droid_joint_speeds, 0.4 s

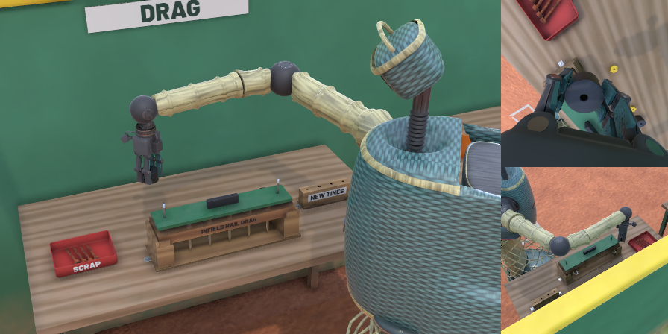R joints 99 37 81 82 -82 -87 -125, 871 -191 1031, 0 1 -100, -17 -98 -1, 52. Torso joints 673. Camera 27 1431 2116, 25 -82 -51, -96 -29 0

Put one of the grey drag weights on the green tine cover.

[0.01, 0.01, -0.04, 0.45, -0.02, 0.09, 0.43, 0.63, 0.002]
